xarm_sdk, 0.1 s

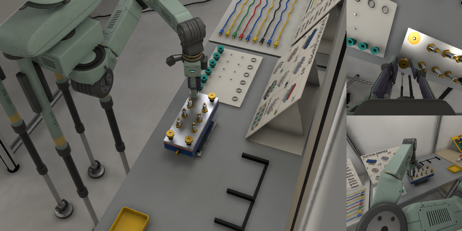R 526 165 970, -1 0 -100, 45 -89 0, 32. Base. Camera 1073 -720 2029, -39 53 -75, 85 52 -8
arm.set_servo_cartesian([526.1, 164.8, 969.7, -179.8, 0.3, 27.1])
arm.set_gripper_position(229)
base.move(0.0, 0.0, 0.0)

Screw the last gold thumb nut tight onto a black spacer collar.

arm.set_servo_cartesian([525.9, 164.7, 969.6, -179.8, 0.3, 54.1])
base.move(-0.1, 0.2, 0.0)
